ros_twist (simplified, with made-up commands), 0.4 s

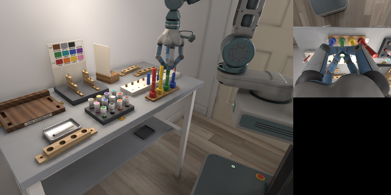R 473 94 132, 0 -1 -100, 85 52 -1, 9, tips 0 -14 157, 14 0 157, 0 15 157, -15 0 157. Base. Camera 173 850 408, 41 -77 -48, -87 -49 4

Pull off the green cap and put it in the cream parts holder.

twist: {linear: {x: 0.000, y: 0.000, z: 0.013}, angular: {x: 0.00, y: -0.02, z: -0.60}}
gripper: {position: 0.000}
thumb: {thumb_x: 0.000, thumb_y: 0.000, thumb_z: 0.000}
index: {index_x: 0.000, index_y: 0.000, index_z: 0.000}
middle: {middle_x: 0.000, middle_y: 0.000, middle_z: 0.000}
ring: {ring_x: 0.000, ring_y: 0.000, ring_z: 0.000}
cmd_vel: {linear: {x: 0.000, y: 0.000}, angular: {z: 0.000}}
